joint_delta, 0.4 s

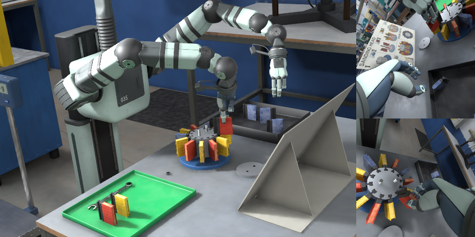R joints 124 -3 44 60 24 -73 -114, 520 19 142, 7 -17 -98, -53 83 -18, 7, tips 13 30 105, 18 50 104, 3 49 102, -8 34 56. L joints 136 33 31 74 28 -51 -85, 582 255 167, -6 8 -99, -55 83 10, 25, tips 13 -21 104, 20 -59 105, 5 -58 105, -8 -34 55. Torso joints 597. Base. Camera 1416 -1276 784, -60 71 -37, 79 61 -9

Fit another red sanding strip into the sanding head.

R486502498512494522499493t500512496i500495498m500496498r500500500 L500500500500500500500501t500500500i500501500m500500500r500500500 B500500500
